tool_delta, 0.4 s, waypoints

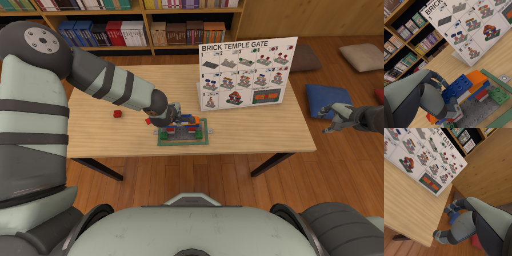R 441 484 274, -1 100 -1, 18 1 98, 44, tips 13 11 104, 20 67 105, 5 68 105, -8 34 55. L -50 588 357, 20 98 -1, 5 -2 -100, 17, tips 14 -19 91, 14 -58 92, 5 -38 53, -9 -36 47. Base. Head 0 62. Camera 1421, 0 88 47, 100 0 0

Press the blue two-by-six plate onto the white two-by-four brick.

R501500500500500500499t500500500i500501500m501501500r500500500 L500501501500500500501t500501500i500499500m500500500r500501501 B500500500
